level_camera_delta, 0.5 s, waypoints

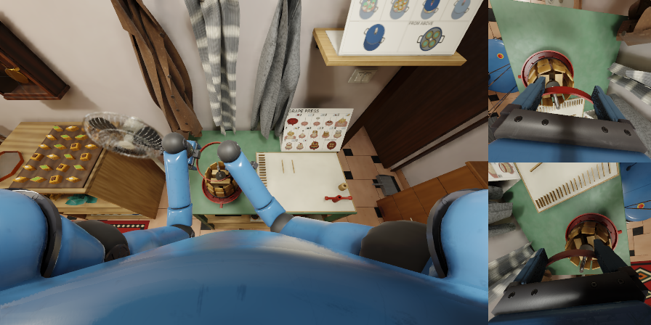R -35 660 360, 7 95 30, -17 31 -94, 89. L -225 658 391, 4 95 31, 16 -31 94, 89. Base. Head 0 61. Camera 990, 0 87 49, 100 0 0

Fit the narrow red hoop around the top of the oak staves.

R495528500492500503499 L506531498491502499499 B500500500
